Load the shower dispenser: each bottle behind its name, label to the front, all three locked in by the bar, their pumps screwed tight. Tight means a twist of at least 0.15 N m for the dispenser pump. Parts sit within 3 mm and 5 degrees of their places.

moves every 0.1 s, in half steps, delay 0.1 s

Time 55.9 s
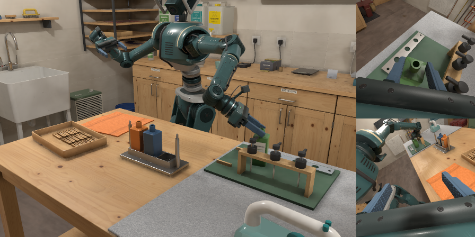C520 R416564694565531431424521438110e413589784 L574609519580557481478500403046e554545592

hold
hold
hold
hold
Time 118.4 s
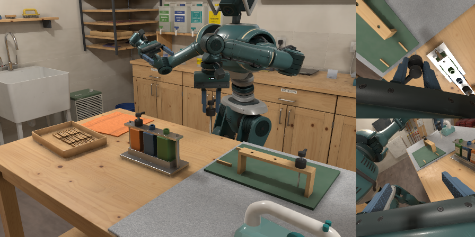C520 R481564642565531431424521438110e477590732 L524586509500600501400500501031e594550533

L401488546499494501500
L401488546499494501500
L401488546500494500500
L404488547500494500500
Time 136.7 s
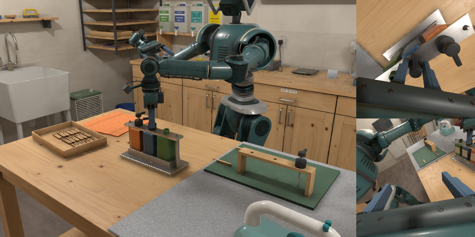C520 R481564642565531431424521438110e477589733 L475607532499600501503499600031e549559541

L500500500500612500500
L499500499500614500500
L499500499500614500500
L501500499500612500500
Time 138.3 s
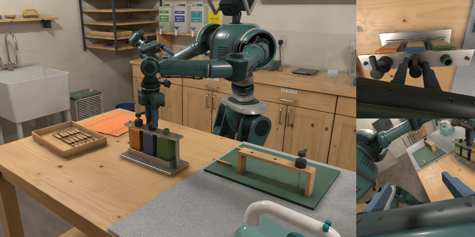C520 R481564642565531431424521438110e477589733 L475607531499600501560501420031e550557541

L500500500499502499516
hold
L500500500
hold
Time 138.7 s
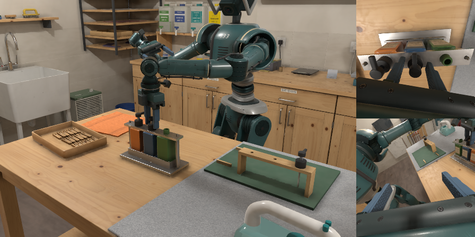C520 R481564642565531431424521438110e477589732 L475607531500600501560501420047e549557541

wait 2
L500488500
L500472500
L504452499500496500500
L513440493500486500500
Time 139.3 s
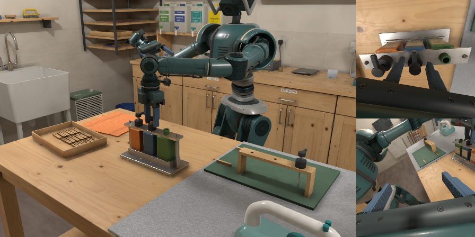C520 R481564642565531431424521438110e477589733 L475605531500600501560500420047e549556541

L532432484500470500500
L550432475500454500504
L569444465500434500500
L583456457500418500500
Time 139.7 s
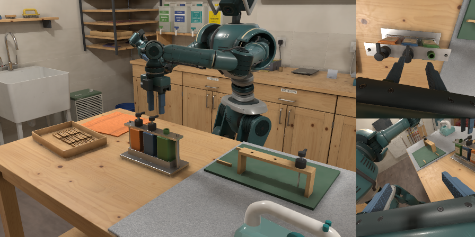C520 R481564642565531431425521438110e477589733 L482591528500600500574500433047e554551538

L591466453501410501500
L594472451501408501500
L596476451500406500500
L596480451501406499500
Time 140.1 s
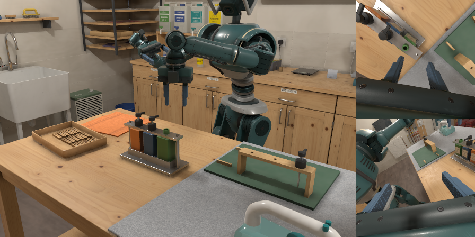C520 R481564642565531431425521438110e477589733 L500583519499600501599501490051e571549533

L596486451501404499500
L596492451500404500500
L598498449500404500500
L598502449501404499500
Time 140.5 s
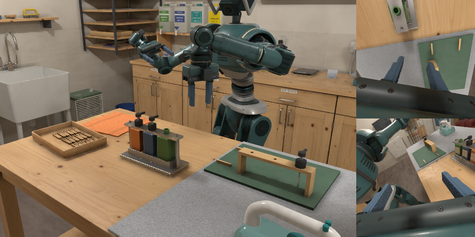C520 R481564642565531431425521438110e477589733 L520580509499600500583501556051e588549532

L598506449501404499500
L596512451500404500500
L596518451500406500500
L595520449500406500500
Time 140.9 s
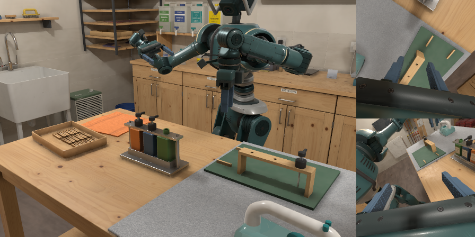C520 R481564642565531431424521438110e477589733 L541581498498600501527500596051e603550534

L595526449500406500500e550504516
L594530451499408499500e546506514
L593536453500408497500e541504514
L592538452500410500500e535500514
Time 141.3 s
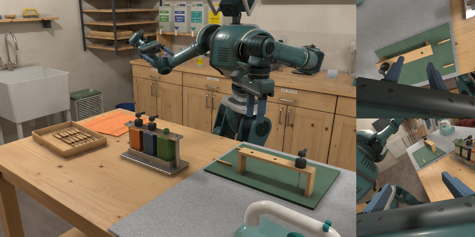C520 R481564642565531431424521438110e477590732 L561587488498600500461499592051e614550538

L591544453500412500500e531502512
L586546455500414500500e522504509
L578544460500424500500
L566538465499436499500
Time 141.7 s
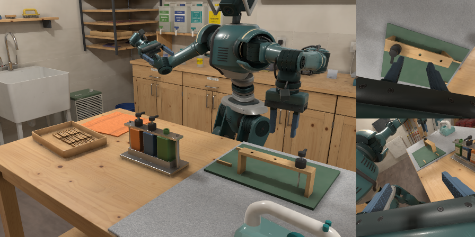C520 R481564642565531431424521438110e477590732 L580596478498600501413498549051e620551541

L546528476499454499500
L529518484500470500500
L514508492500486500500
hold
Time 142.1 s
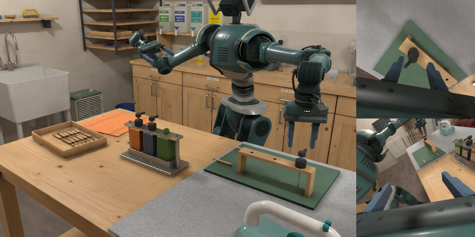C520 R481564642565531431424521438110e477590732 L590602472498600500401498515051e620551541

hold
L500510503
L500524503499500499500
L501540501
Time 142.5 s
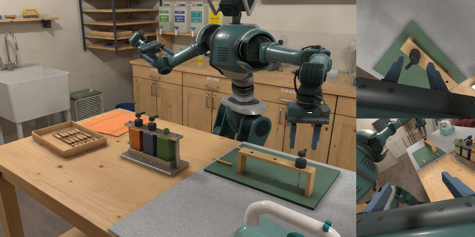C520 R481564642565531431424521438110e477590732 L591603472498600500401498513051e620551541

L501550501
L501546501
L500534500
L500520500
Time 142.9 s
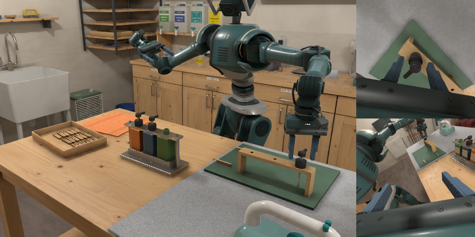C520 R481564642565531431424521438110e477590732 L591612472499600500401499513051e621551541

L500510500
hold
hold
L500500500500500500472
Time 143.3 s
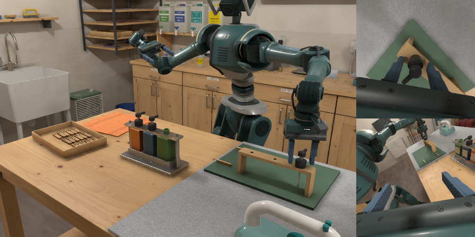C520 R481564642565531431424521438110e477590732 L591615472499600500401499513051e620551541

hold
hold
hold
hold
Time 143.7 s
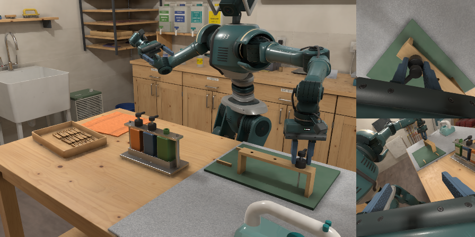C520 R481564642565531431424521438110e477590732 L591615472499600500401499513031e620551541

hold
L500498500
L500488500
L500472500
L500450500
L500432500
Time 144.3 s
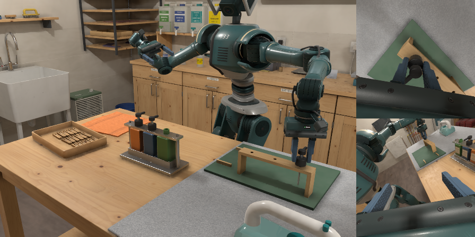C520 R481564642565531431424521438110e477590732 L591612472499600500401499513031e621551541

L500424500
L500426503
L499442501
L499460501
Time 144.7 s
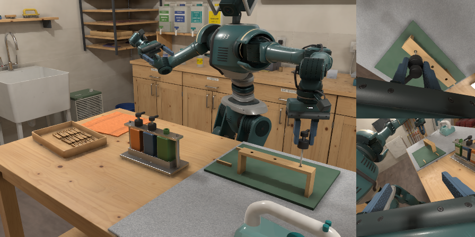C520 R481564642565531431424521438110e477590732 L591597473499600499401499513031e621550541

L500482500
hold
L500500500
hold
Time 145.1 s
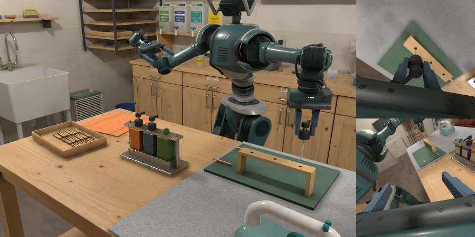C520 R481564642565531431424521438110e477590732 L591592473499600500401499513031e620549541

L497500500
L489498505
L476498512500498500500e500506497
L455494523500496500500e499508496
L435492531500496500500
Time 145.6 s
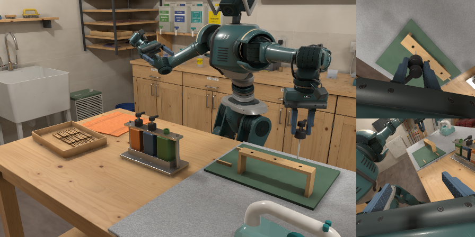C520 R481564642565531431424521438110e477590732 L588592474499600500401499512031e620550541

L417490540500496500500
L405490545500494500500
L399488548501492501500
L398490549501492501500
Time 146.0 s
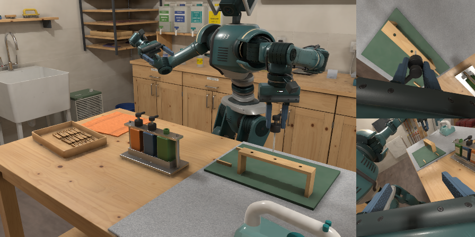C520 R481564642565531431424521438110e477590732 L570590483499600499400499508031e618550540

L398490549501494501500
L399488551500494500500
L401488549500494500500
L399488548500494500500
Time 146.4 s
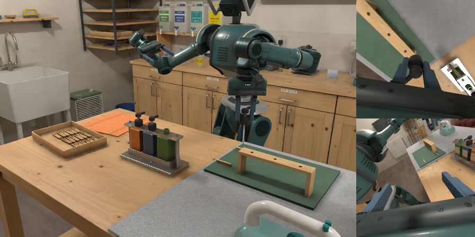C520 R481564642565531431424521438110e477590732 L549587493499600500400499503031e609550536

L399488548501492501500
L399490548500492500500
L401490549500494500500e427494492
L398488549500494500500e421492495
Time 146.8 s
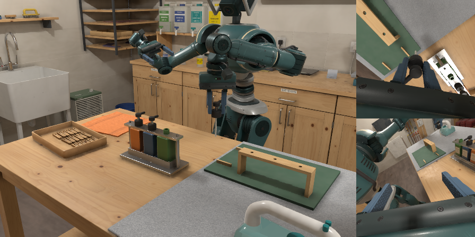C520 R481564642565531431424521438110e477590732 L528585503500600500400500498031e595550533

L399488548501494501500e419488499
L401488549500494500500e415492503
L402490548499494501500
L405494545499494501500
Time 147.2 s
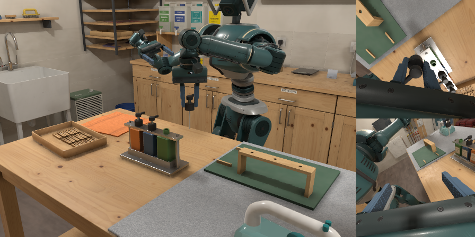C520 R481564642565531431424521438110e477590732 L507582514500600500400500493031e578548532

L418498538500494500500
L437502532500494500500
L460508521
L477510511
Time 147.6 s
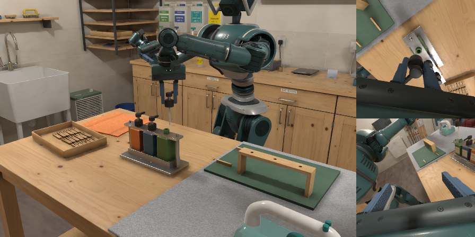C520 R481564642565531431424521438110e477590732 L491582521500600500401500489031e562548536

hold
hold
L500500500
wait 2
L501506499
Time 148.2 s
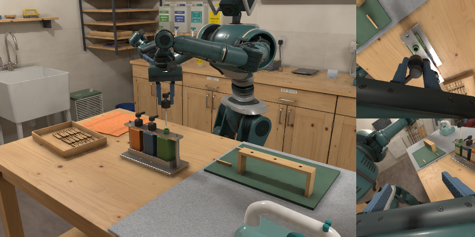C520 R481564642565531431424521438110e477590732 L489583522500600500401500489031e560548536

L500512497
L500524497501500501500
L500536500
L500552500
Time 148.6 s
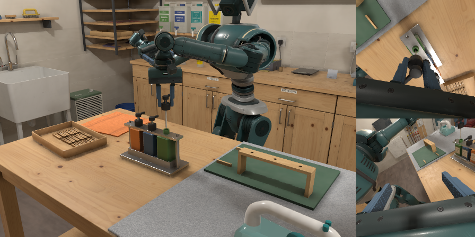C520 R481564642565531431424521438110e477590732 L489586522499600500401499489031e560549536

L500562500
L500566500
L500562500
L500548500
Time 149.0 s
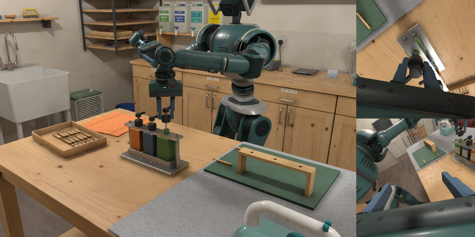C520 R481564642565531431424521438110e477590732 L489598522499600501401499489031e562554536

L500532500
L500518500
L500512500
hold
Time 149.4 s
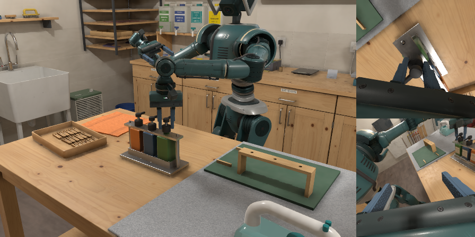C520 R481564642565531431424521438110e477590732 L489606522499600500401499489031e562557536

hold
L500502500500532500500
L500502500500566500500
L500504500500590500500
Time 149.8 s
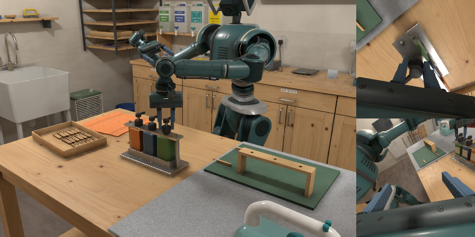C520 R481564642565531431424521438110e477590732 L489606521499600500400499496031e562557536

L500504500500600500500
L500504500500606500500
L500504500500608500500
L500504500500608500500
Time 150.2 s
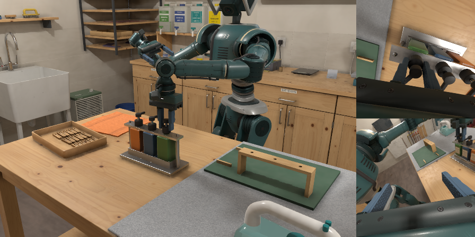C520 R481564642565531431424521438110e477590732 L489606521499600500421499561031e562557536

L500504500500608500500
L500504500500608500500e501492499
L500504500501608501500
L500504500501608501500
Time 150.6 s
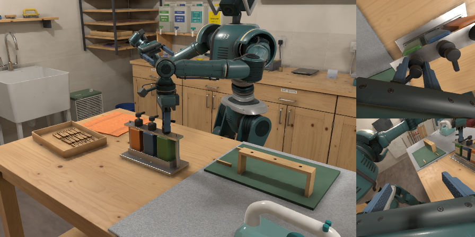C520 R481564642565531431424521438110e477590732 L489606521499600500486499599031e562556536

L500504500500608500500
L500504500500608500500
L500504500500608500500
L500504500500608500500
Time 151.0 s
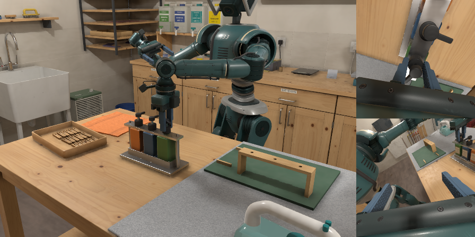C520 R481564642565531431424521438110e477590732 L489606521499600501559500581031e562556535

L500504500500608500500
L499504499500608500500
L499504499500608500500
L499504499500608500500
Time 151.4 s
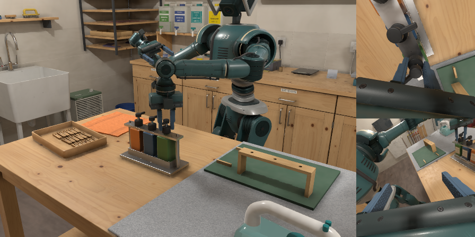C520 R481564642565531431424521438110e477590732 L489607521499600501599501517031e562556536

L500504500500608500500
L500504500500608500500
L499504499500606500500
L499504499500596500500
